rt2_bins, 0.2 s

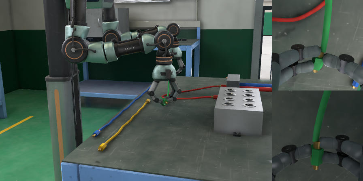R 361 -273 910, 1 0 -100, 91 42 1, 8, tips 0 -15 130, 12 9 130, -12 12 130. L 399 246 912, 0 0 -100, -99 13 0, 7, tips 0 16 130, 12 -4 133, -12 -12 130. Base. Camera 375 -1453 1256, -10 96 -24, 100 10 -2

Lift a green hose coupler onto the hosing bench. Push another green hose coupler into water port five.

0 148 134 127 126 128 174 255 128 128 128 128 128 128 128 128 128 141 125 129 128 127 103 255 128 128 128 128 128 128 128 128 128 128 128 128
